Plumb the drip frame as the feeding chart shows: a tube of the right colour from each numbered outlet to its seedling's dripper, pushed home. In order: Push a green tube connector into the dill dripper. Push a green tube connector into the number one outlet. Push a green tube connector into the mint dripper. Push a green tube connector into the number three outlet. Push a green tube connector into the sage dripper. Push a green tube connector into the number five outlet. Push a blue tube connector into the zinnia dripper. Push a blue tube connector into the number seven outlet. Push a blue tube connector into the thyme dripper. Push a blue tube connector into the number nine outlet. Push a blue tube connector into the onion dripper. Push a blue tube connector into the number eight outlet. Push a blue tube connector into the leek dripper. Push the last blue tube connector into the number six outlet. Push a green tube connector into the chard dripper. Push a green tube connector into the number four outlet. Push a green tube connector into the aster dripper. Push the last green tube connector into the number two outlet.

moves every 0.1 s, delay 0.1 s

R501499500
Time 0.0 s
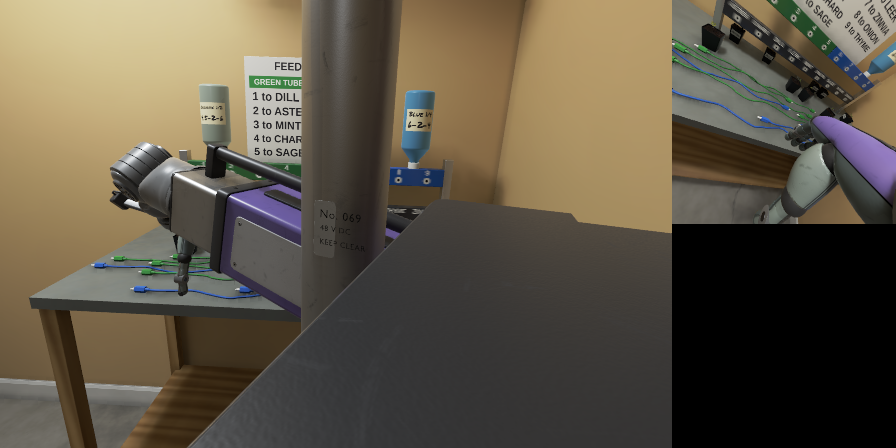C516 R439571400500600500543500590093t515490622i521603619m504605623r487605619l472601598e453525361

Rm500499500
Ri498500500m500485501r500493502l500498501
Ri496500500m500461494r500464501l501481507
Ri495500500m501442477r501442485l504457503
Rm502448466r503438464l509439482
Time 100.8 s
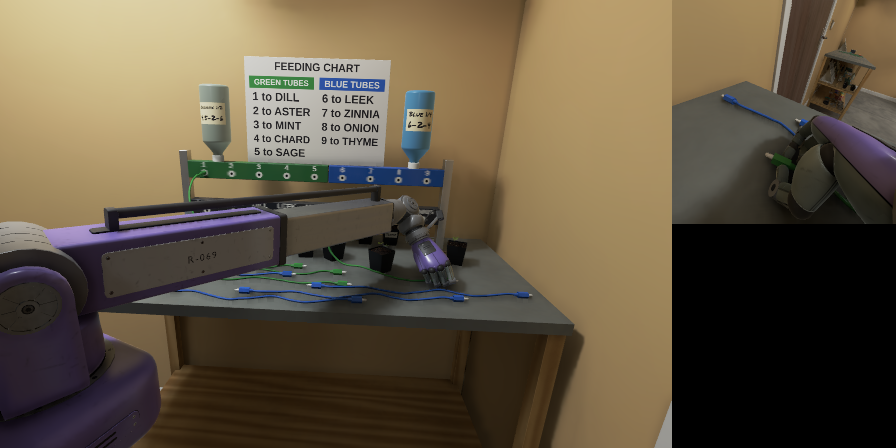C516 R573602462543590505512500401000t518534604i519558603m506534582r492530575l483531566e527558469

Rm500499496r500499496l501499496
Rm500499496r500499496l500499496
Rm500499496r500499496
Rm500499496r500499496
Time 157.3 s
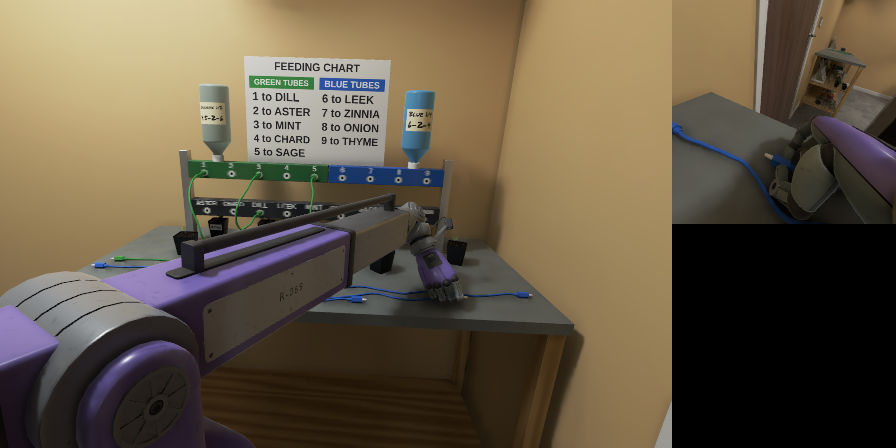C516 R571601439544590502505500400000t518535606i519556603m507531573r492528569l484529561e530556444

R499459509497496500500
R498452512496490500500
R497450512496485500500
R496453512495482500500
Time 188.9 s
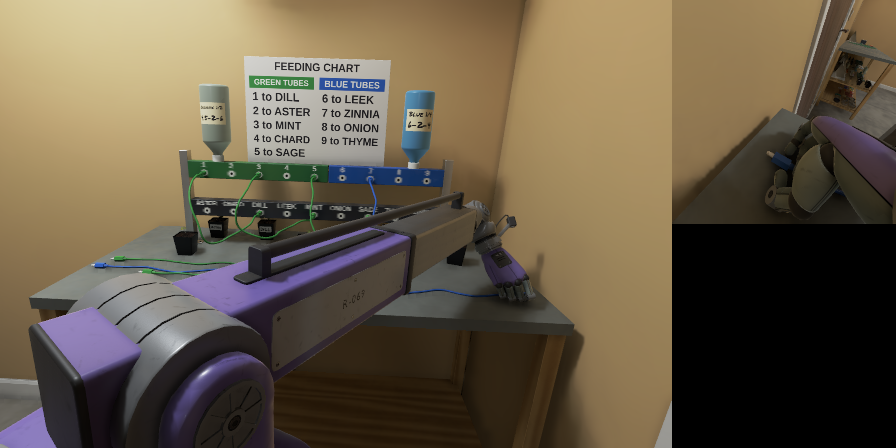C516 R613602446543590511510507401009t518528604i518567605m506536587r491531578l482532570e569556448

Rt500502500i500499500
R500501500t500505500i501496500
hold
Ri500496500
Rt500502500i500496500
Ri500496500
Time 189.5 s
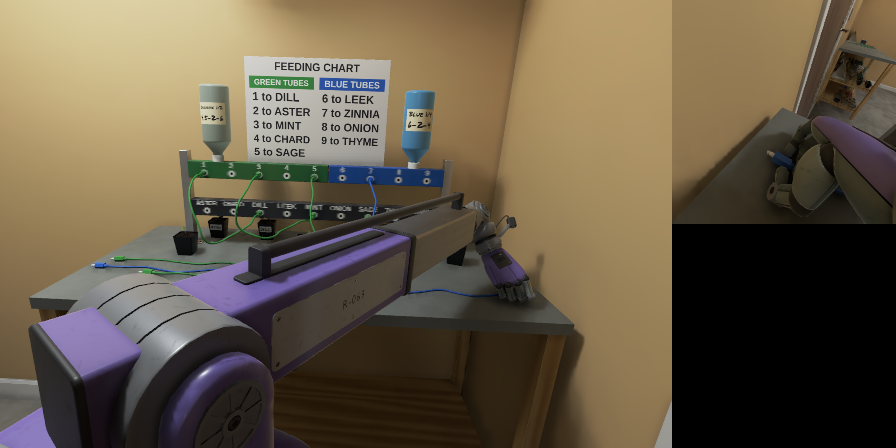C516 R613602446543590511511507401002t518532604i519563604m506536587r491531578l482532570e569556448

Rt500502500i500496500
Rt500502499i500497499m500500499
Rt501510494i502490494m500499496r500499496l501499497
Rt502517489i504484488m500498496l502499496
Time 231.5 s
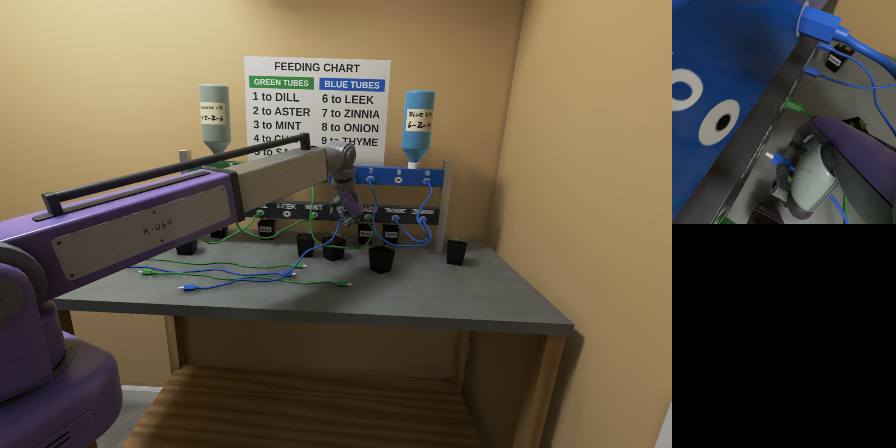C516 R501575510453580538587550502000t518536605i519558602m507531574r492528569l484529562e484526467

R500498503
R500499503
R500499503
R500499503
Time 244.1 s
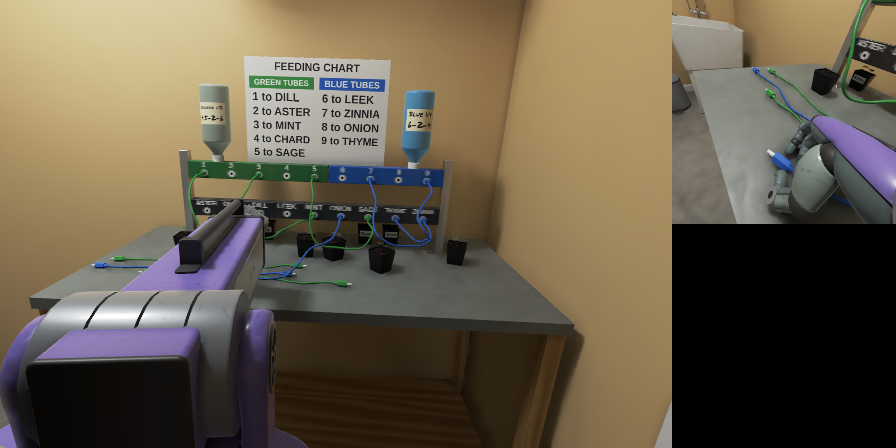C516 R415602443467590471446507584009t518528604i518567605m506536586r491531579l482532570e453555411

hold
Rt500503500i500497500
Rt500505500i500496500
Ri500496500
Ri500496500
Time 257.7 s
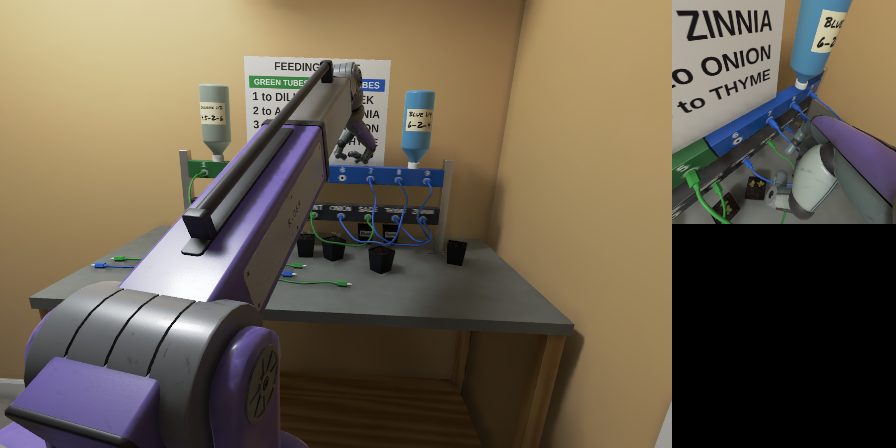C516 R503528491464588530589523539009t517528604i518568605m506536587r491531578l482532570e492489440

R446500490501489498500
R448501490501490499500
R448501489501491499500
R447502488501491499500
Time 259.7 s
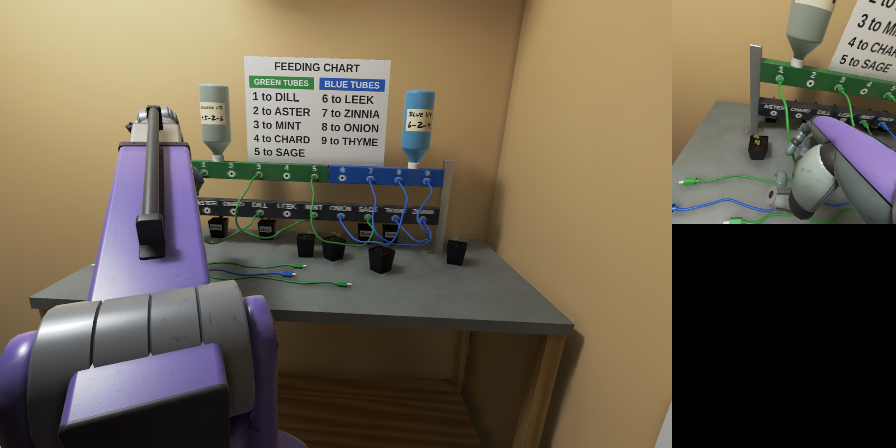C516 R392553471459590512541506591009t517528604i518568605m506536587r491531578l482532570e414515416

R456529499502488500500
R458530500502488501500
R458532500502489501500
R458533501502489500500
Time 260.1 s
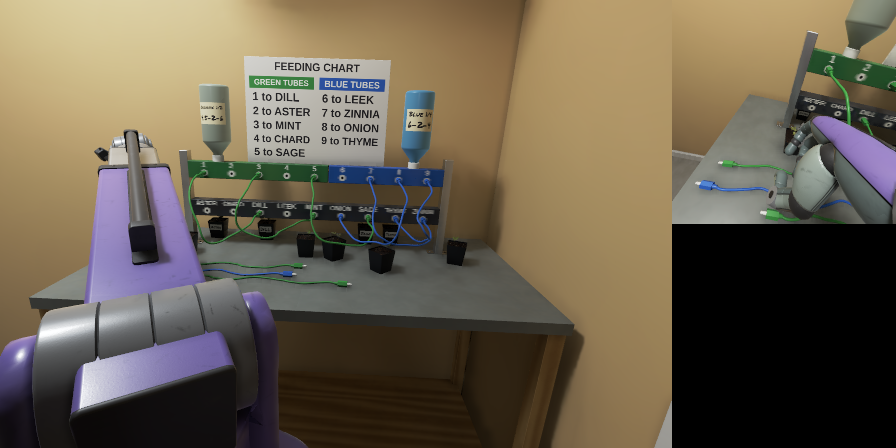C516 R372566470458590508525503597009t517528604i518568605m506536587r491531578l482532570e402526417

R460533501502489500500
R466530502501491501500
R472526501501493501500
R480521501501495501500
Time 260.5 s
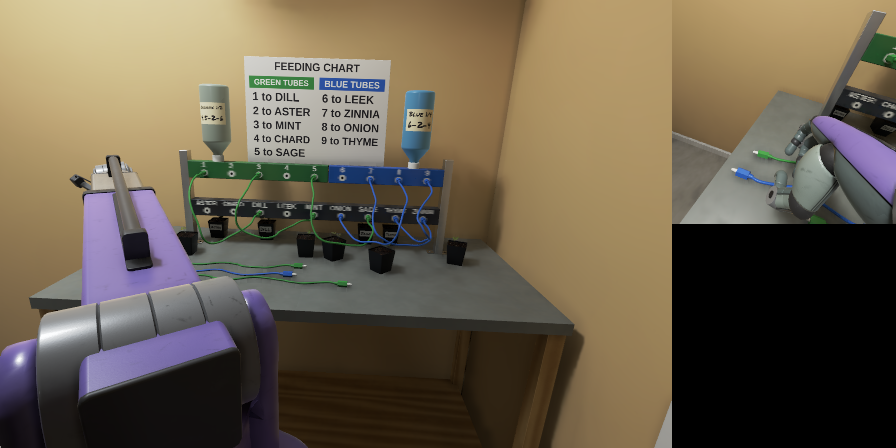C516 R355580470457590503510501600009t517528604i518568605m506536587r491531578l482532570e391538419

R487515501501497501500
R494508500500498501500
R499502500
hold
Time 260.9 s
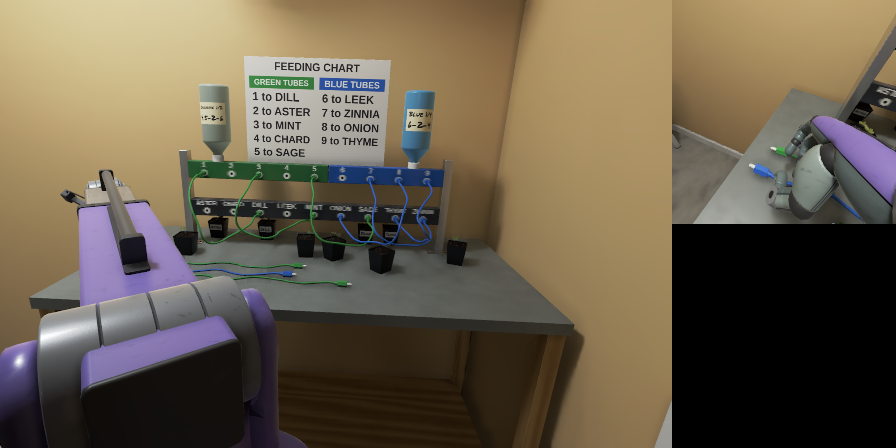C516 R348588470456590502504500600009t517528604i518568605m506536587r491531578l482532570e387545420

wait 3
R501499500
hold
R501499500
hold
hold
R497506501
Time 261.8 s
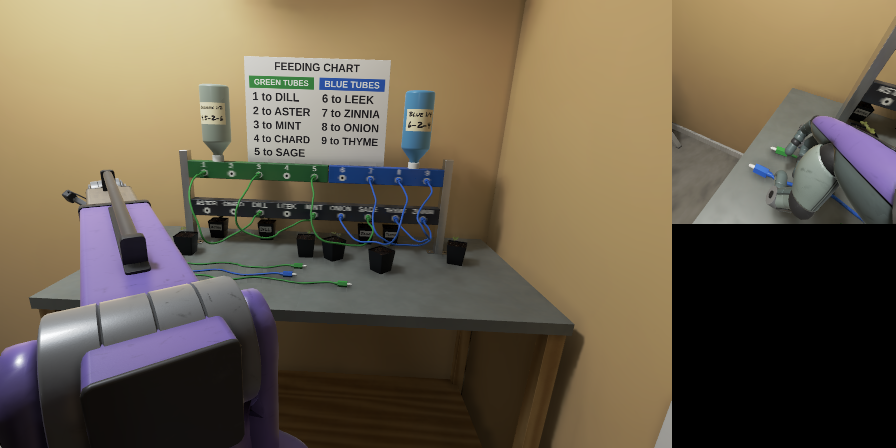C516 R348588470456590501504500600009t517528604i518568605m506536587r491531578l482532570e387545421

R493515503
R488524504501501500500
R485528504
R488524502
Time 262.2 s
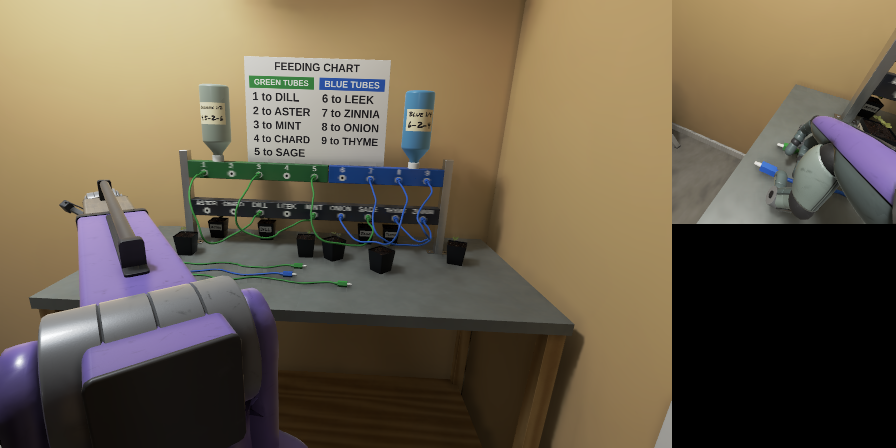C516 R344596471456590502504500600009t517528604i518568605m506536587r491531578l482532570e384550422

R494515500
R498508499
R499504500
R500502500
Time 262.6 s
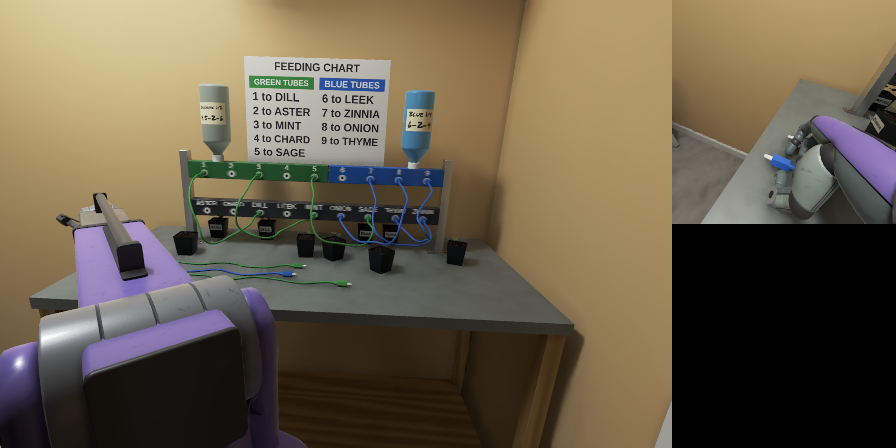C516 R341602472456590502505500600009t517528604i518568605m506536587r491531578l482532570e381557422

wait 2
Rt500503500i500497500
Rt500505500i500495500
hold
Ri501495500
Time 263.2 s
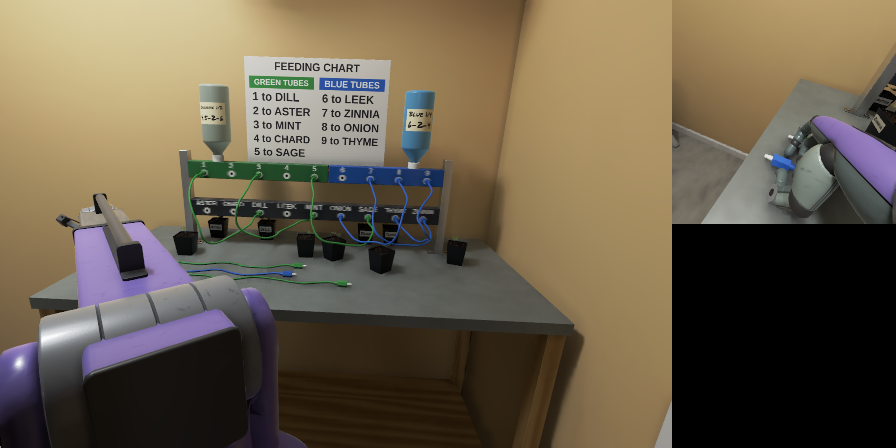C516 R341602472456590503505499600004t518531604i518564605m506536587r491531578l482532570e380557423

Ri501495499
Rt500501500i501495499
Rt500498499i500499499
Rt500506497i501493496m500499498r500499498l501500499
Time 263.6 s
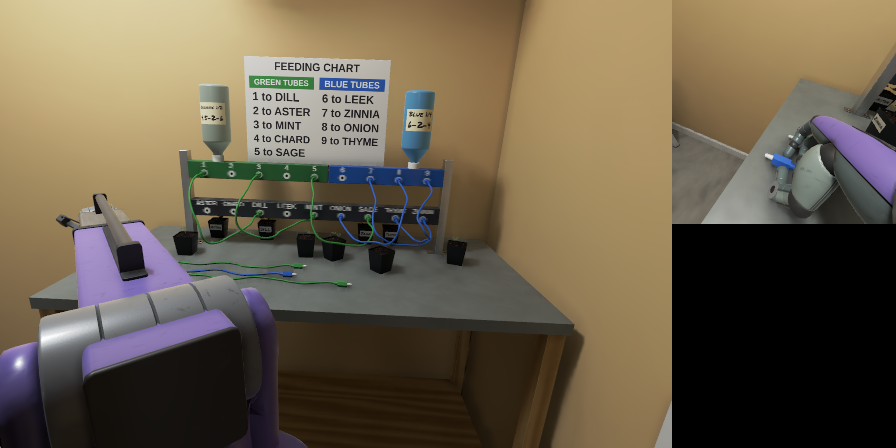C516 R341602472456590502505500600000t518533604i519560605m506536587r491531578l482532570e380557423

Rt501514492i503486490m501498496r500499496l501499496
Rt502520489i504482486l502499496
Rt502518490i504483488m500498496r500499496l502499496
Rt501514493i503487492m500498496r500499496l502500496
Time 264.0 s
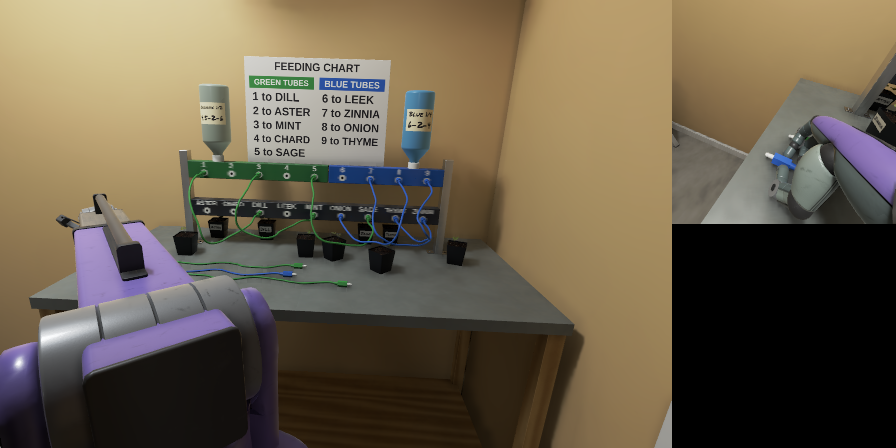C516 R341602472456590502505500600000t518534603i519558602m507534583r491531575l483531566e380557423

Rt501513493i502488494m500498496r500499496l501499496
Rt502515490i503487492m500499496r500499496l501499496
Rt502517489i503485490m500499496r500499496l500499496
Rt502518487i503482487m500499496r500499496
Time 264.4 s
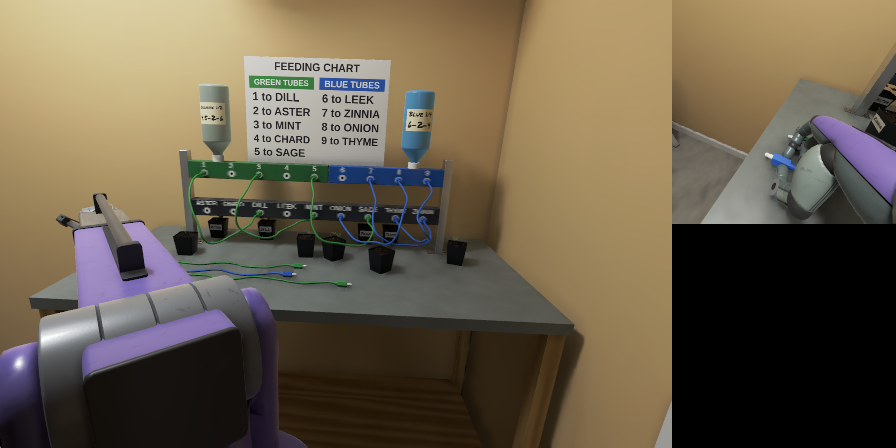C516 R341602472456590502505500600000t518535604i519558603m507532578r492529570l484530561e380557423

Rt502519486m500499496r500499496l500500498
Rl501499505
Rl501499505
Rm500500499
Rl501500503
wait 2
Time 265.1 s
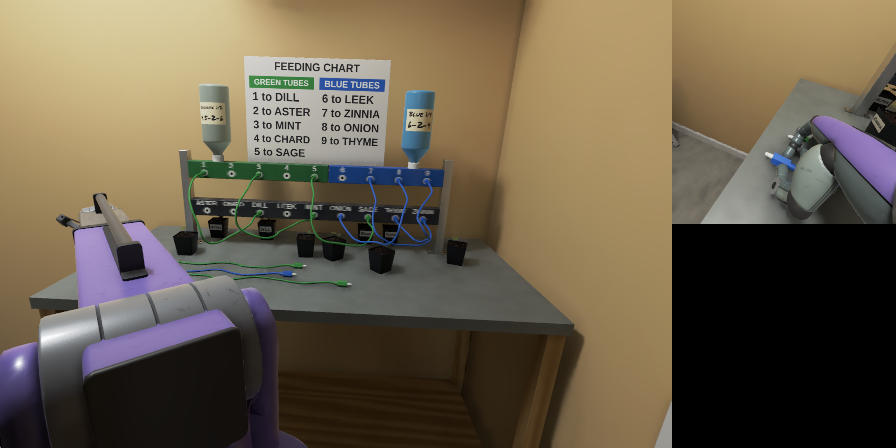C516 R341602472456590502505500600000t519536605i520558603m507531574r492528569l483529562e380557423

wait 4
R500492500499501500500
R499482500
R498468500498503501500
R498458500498504501500
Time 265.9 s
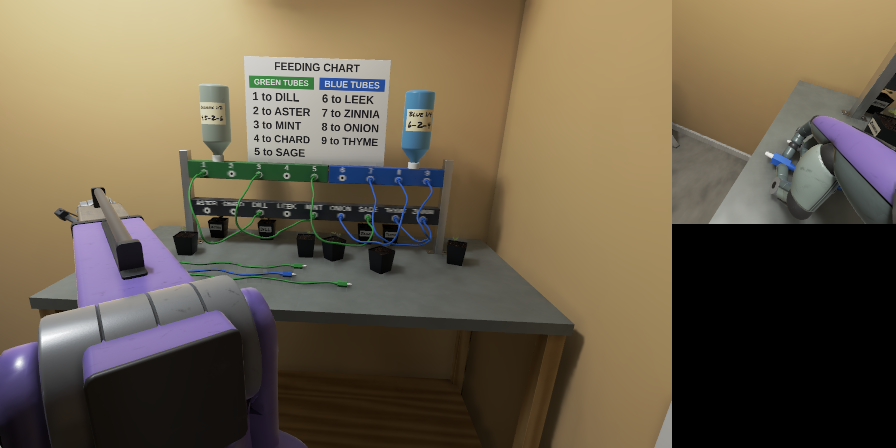C516 R341597472456590502506501600000t519536605i520557603m507531574r492528569l483529562e380554423

R498450501498505500500
R498446502498506500500
R499445502498507500500
R500444502497508500500
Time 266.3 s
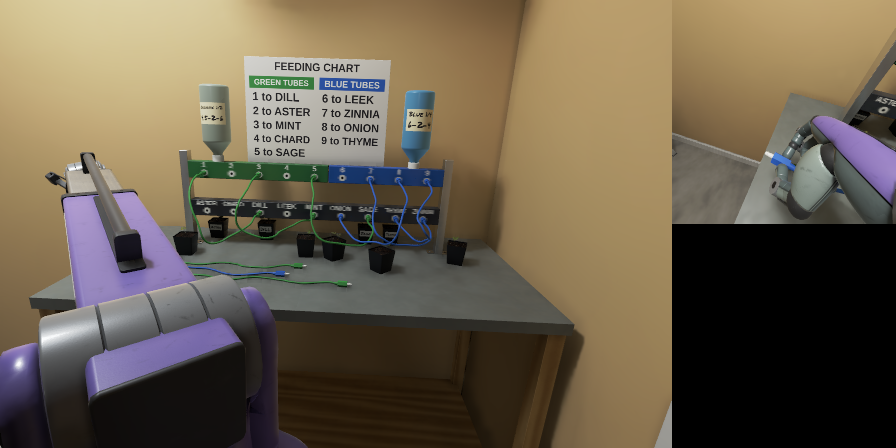C516 R340573473456590503516505599000t519536605i520557603m507531574r492528569l483529562e376531423

R500445502498508500500
R500444502498508500500
R501445501498508500500
R501445500498508500500
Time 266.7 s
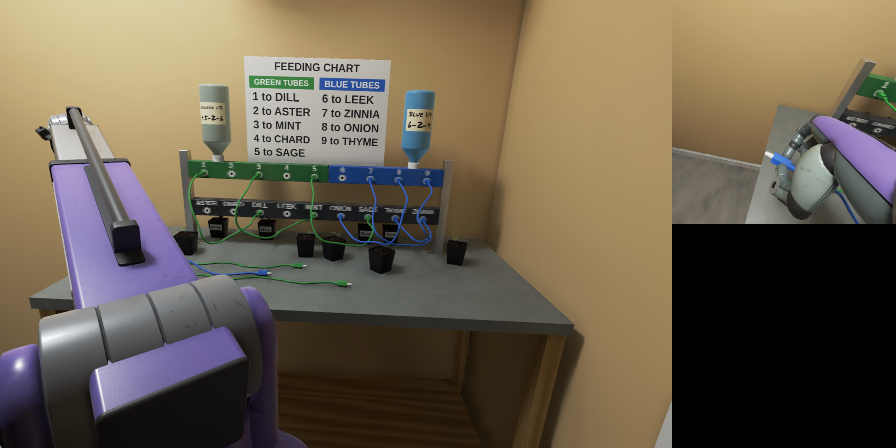C516 R340553474457590505526508596000t519536605i520557603m507531574r492528569l483529562e373515424

R502445500498508500500
R503444500498509501500
R505445498499509501500
R506445497499510500500
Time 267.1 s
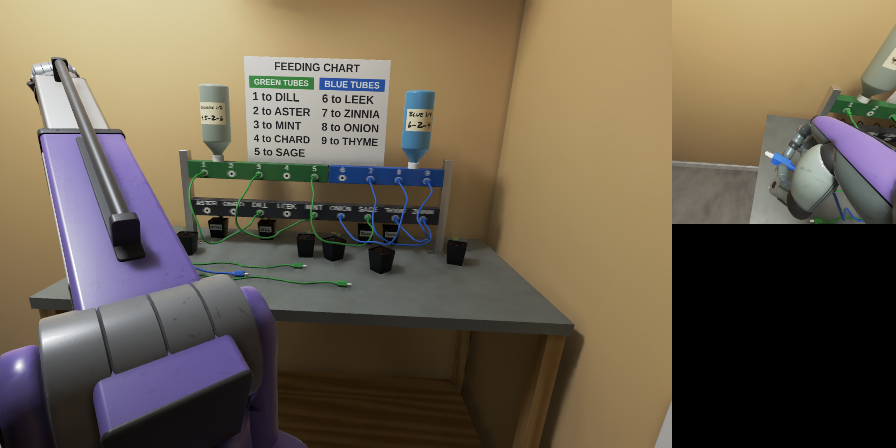C516 R341529474457590508539511592000t519536605i520557603m507531574r492528569l483529562e370494425

R507445495498510500500
R509446493497511500500
R512448490498512501500
R517450486498513501500
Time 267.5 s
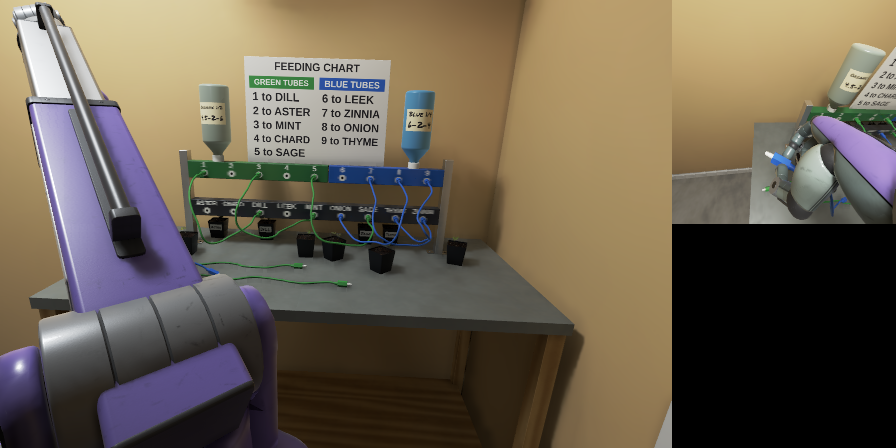C516 R344506472458590512553513584000t519536605i520557603m507531574r492528569l483529562e368473424

R525457481497514501500
R534466477496515502500
R543482477496516502500
R548498479496516503500
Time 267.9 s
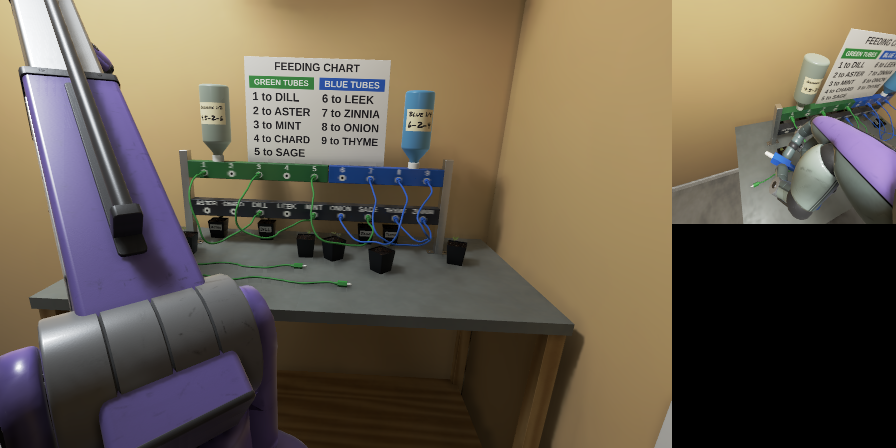C516 R356489464459589517569518570000t519536605i520557603m507531574r492528569l483529562e372456418

R550513485496514503500
R551521491496512503500
R549527498496511503500
R548530502497510503500
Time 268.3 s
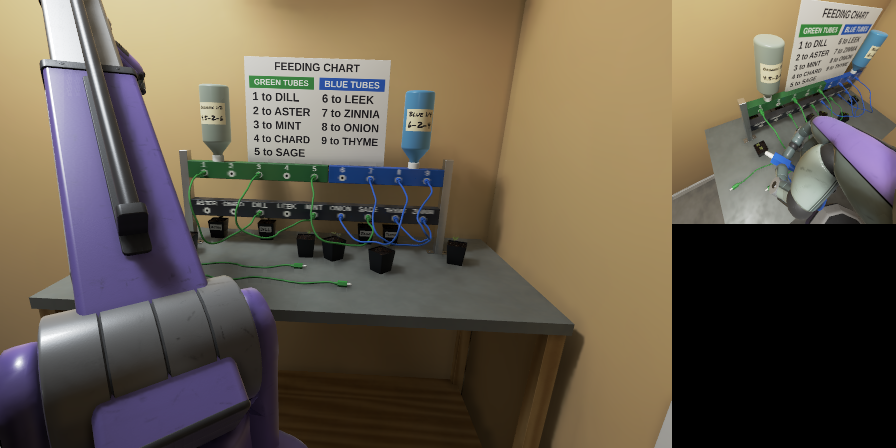C516 R377495460458588521580526554000t519536605i520557603m507531574r492528569l483529562e387458414

R546531506497510503500
R545530508497510503500
R545531511498509503500
R544531513498508503500
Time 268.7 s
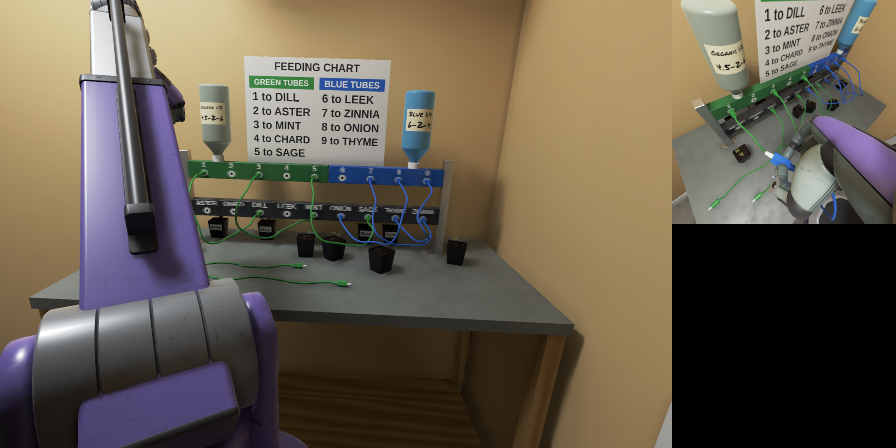C516 R396509463456587523585532541000t519536605i520557603m507531574r492528569l483529562e403470418

R543532515498508503500
R542532516498508503500
R541531517499508503500
R541531518499508504500
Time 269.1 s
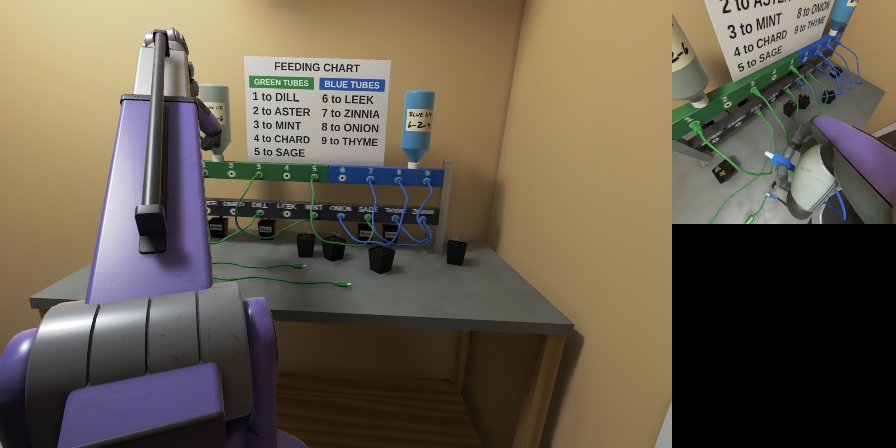C516 R416525472454585526588538528000t519536605i520557603m507531574r492528569l483529562e422484426

R539531519499508504500
R540532520499508503500
R539532520499507503500
R538532521499507503500
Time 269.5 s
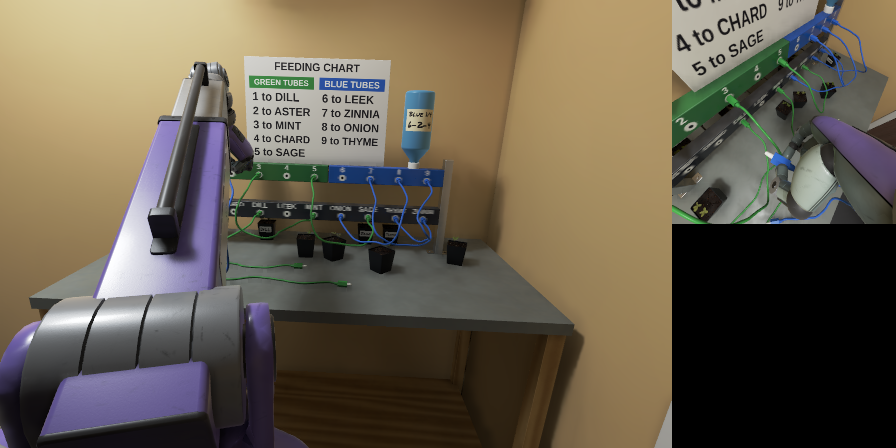C516 R432539482452583529588544518000t519536605i520557603m507531574r492528569l483529562e436496435

R536533522499507503500
R536534523499507503500
R534534524500506503500
R533534525500506502500
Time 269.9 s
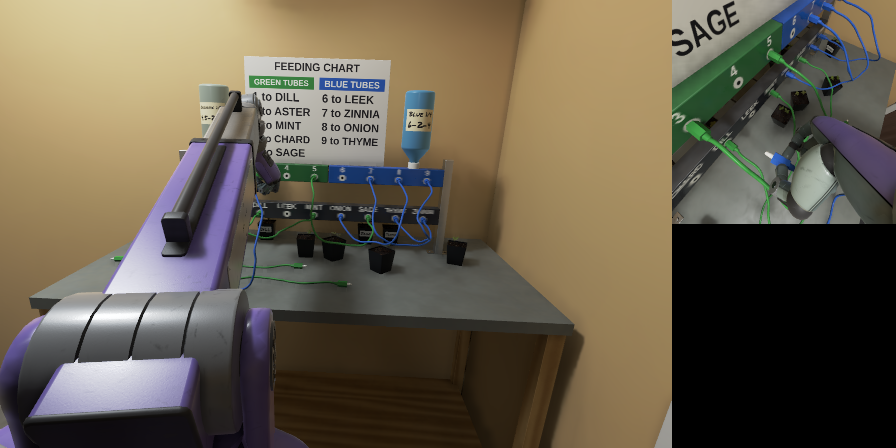C516 R445552491451581532587548510000t519536605i520557603m507531574r492528569l483529562e446505443

R530534525500506501500
R527535526499505501500
R520532525499504501500
R513527521
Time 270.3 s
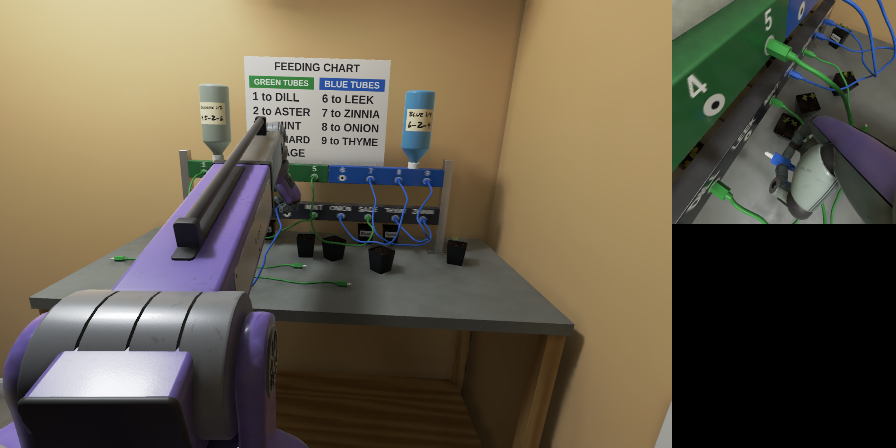C516 R457567503452580534586551503000t519536605i520557603m507531574r492528569l483529562e456517455

R505519515500501499500
R501512509
R499504504
hold
